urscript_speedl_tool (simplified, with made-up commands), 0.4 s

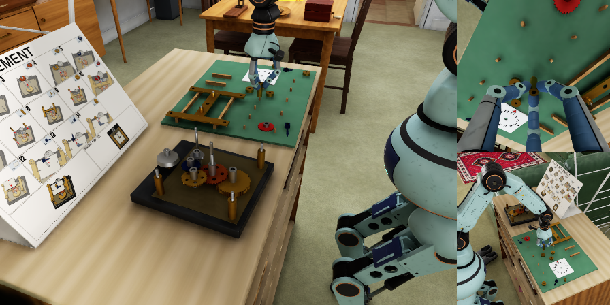R 87 436 895, -1 100 0, -99 -1 11, 11, tips 0 -13 146, 12 7 146, -11 6 145. Base. Camera 500, -1 61 79, 100 1 0

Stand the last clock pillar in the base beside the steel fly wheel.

speedl(in_tool([0.156, 0.074, -0.081, 0.00, 0.00, -0.32]), a=5)
rq_move(255)
set_thumb([0.000, 0.000, 0.000])
set_index([0.000, 0.000, 0.000])
set_middle([-0.002, 0.002, 0.002])
set_base([0.000, 0.000, 0.000])
